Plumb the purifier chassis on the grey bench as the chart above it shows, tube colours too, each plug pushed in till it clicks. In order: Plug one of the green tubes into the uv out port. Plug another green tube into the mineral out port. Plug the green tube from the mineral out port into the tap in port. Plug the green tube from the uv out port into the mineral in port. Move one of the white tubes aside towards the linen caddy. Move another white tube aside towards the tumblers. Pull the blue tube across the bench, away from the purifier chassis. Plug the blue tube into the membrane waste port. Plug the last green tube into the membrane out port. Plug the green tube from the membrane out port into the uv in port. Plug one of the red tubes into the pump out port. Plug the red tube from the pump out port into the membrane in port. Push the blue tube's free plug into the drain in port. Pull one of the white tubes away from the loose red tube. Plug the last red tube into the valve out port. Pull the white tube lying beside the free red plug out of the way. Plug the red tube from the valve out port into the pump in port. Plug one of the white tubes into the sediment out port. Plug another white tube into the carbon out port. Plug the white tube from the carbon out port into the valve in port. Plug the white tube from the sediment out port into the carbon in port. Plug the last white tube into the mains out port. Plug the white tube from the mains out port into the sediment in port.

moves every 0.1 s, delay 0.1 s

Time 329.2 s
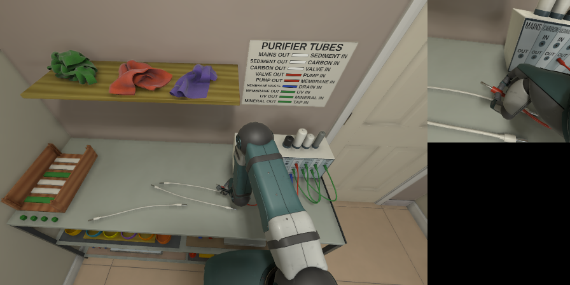C548 R513728379450586514547514587000t518537605i518559607m506545563e527595344 E502548

R550478504490523507500
R550479504491523507500
R550480505492523507500
R550480505492523507500
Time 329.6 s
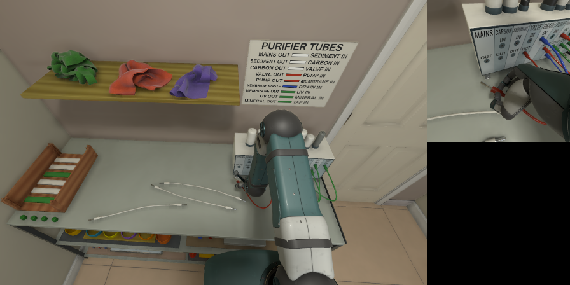C548 R533719381447582520571531564000t518537605i518559607m506545563e541582341 E502548

R550480505492523507500
R551480505492524507500
R551480505492524507500
R551482504492523507500
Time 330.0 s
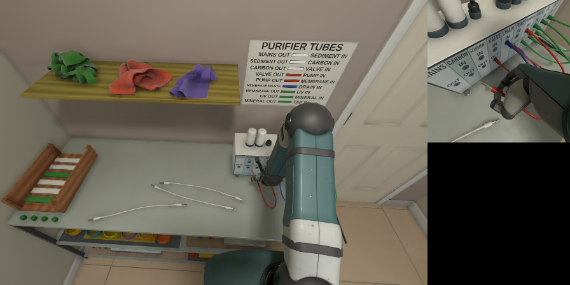C548 R553711383446579529583545533000t518537605i518559607m506545563e553573336 E502548

R552486504493524507500
R553492505493524507500
R552498505493524507500
R551505505493523507500
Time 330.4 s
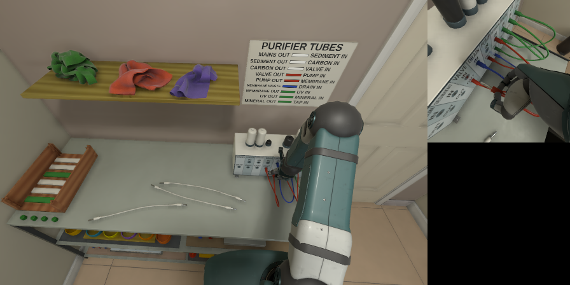C548 R574705386450577539583555498000t518537605i518559607m506545563e564568331 E502548

R542514507495518505500
R532521510497512503500
R521518513
R514510514500502500500
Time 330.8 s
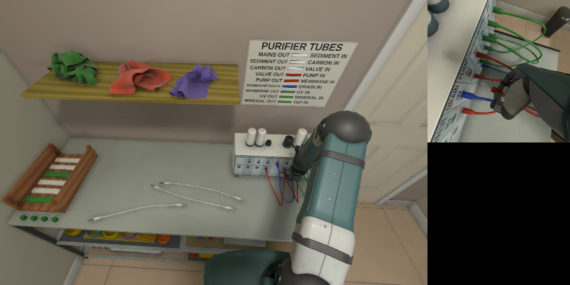C548 R590712389454577545576560475000t518537605i518559607m506545563e573576332 E502548

R507503510
R503501504
R501500501500500500500
hold
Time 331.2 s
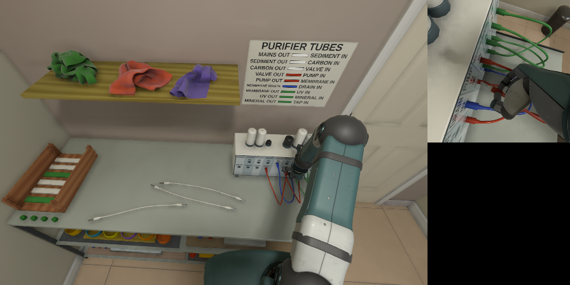C548 R593713393455577546576560474000t518537605i518559607m506545563e575580333 E502548

hold
hold
R501500504
R501501508500499500500
R501501508
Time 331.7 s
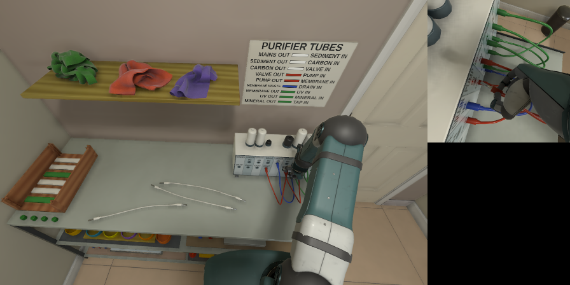C548 R593713394455577546576560474000t518537605i518559607m506545563e575580334 E502548

R501500505
R500500504
R500500505
R501500506
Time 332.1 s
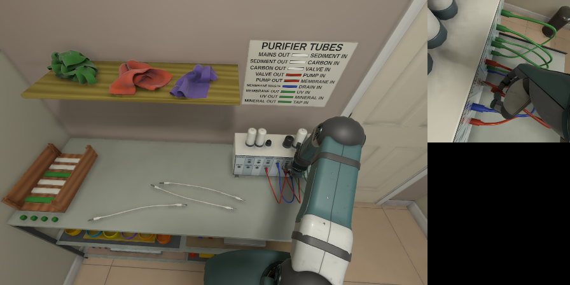C548 R593713397454577545576560475000t518537605i518559607m506545563e575582334 E502548

R503500505
hold
hold
hold
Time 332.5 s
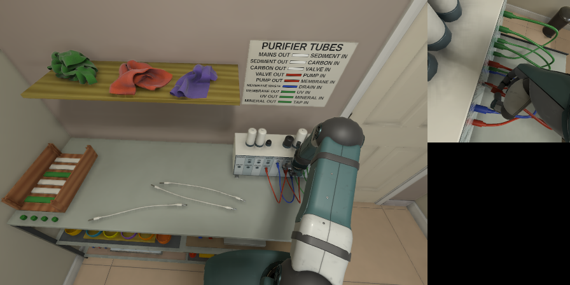C548 R594713398454577545576560475000t518537605i518559607m506545563e575582335 E502548

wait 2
R503500501500493498500
R506500503499487497500
R507500507497489499500
R507500510494495501500
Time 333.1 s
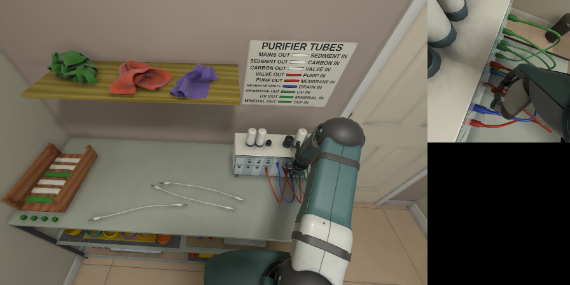C548 R595713398452578541579558482000t518537605i518559607m506545563e575583335 E502548

R506499512493501504500
R505499514493505504500
R504500513495505503500
hold
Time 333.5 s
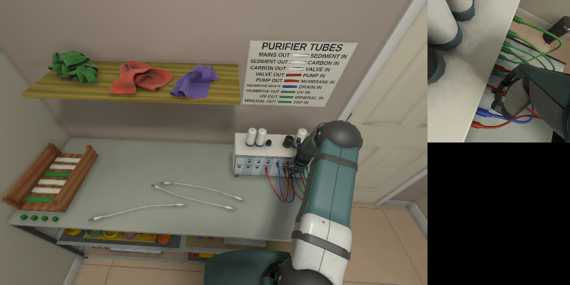C548 R596713401449579534577559476000t516536606i518559607m506545563e576586337 E502548

hold
Rt506522486i505479486m500500499
hold
hold
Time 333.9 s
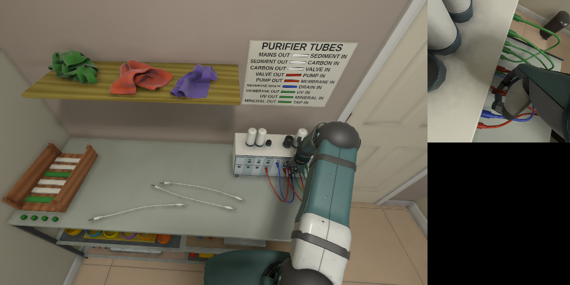C548 R596713401450579534575560472000t515537606i518558607m506545563e576587337 E502548

R503501504t505520488i504482488m500500501
R502501501500498500500t504510495i502491494m500499505
Rt503498500i500503499m500499509
R502500502499498500500t502493500i499507500m500501508
R503499502t502492500i499508500m500498505
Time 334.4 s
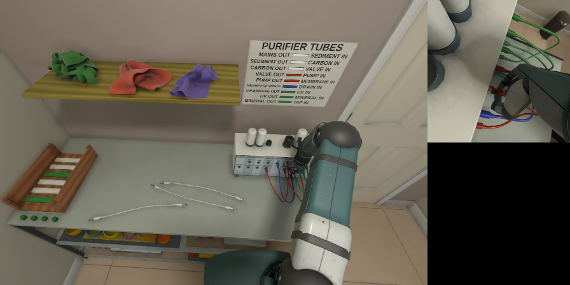C548 R596713400450579535575560472001t516535606i518558607m506544567e576587336 E502548

R504500501500499500500t501493501i499508501m500499504
R504500497504501498500t500498501i499507501m500499503
R503500493509503497500i499507501
R502500489510504496500t500501500
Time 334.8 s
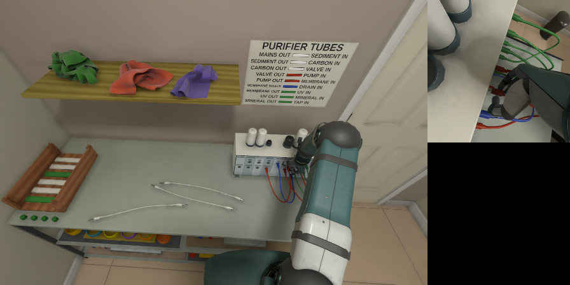C548 R597713400451579536576560473010t518528607i518562607m506543574e577586335 E502548

R502500488510505497500t500501499i499503500
R501501490506504498500t500502500i499503501
R499503495t500505500i500497501
R498503499t500505500i500496501
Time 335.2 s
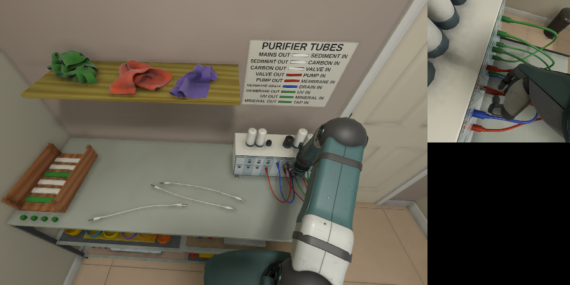C548 R596713397456576549577559477009t518529607i518564607m506543574e576582334 E502548

Ri501495500
Rt500501500i501494500
R500500500500500500500t500497500i501495500
R499500501t500497499i501495500
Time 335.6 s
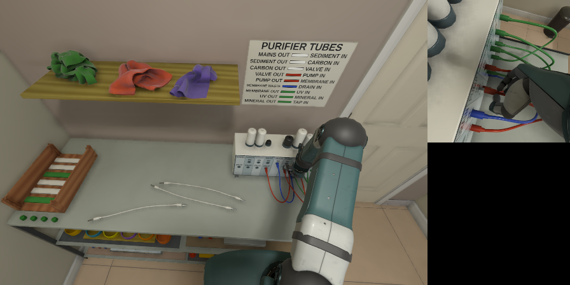C548 R596714397457576549577559476002t518533607i518558608m506543574e576582334 E502548

Ri501495499
Rt500500499i500499499
Rt501506498i501495497m500500499
R500500501t501514494i502488492m500500497
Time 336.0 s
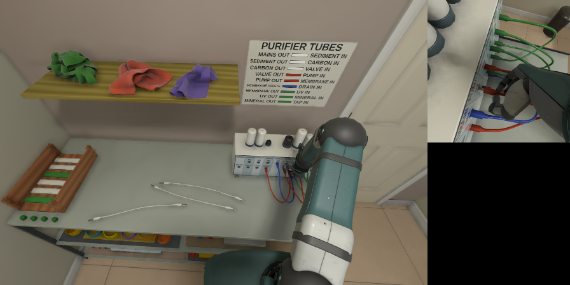C548 R596714397457575549577560476003t518530606i519554608m506543574e576582334 E502548

Rt502521489i504482486m500500497
Rt503523486i505479484m500500497
Rt503523485m500500497
Rt504522486i504482487m500500497
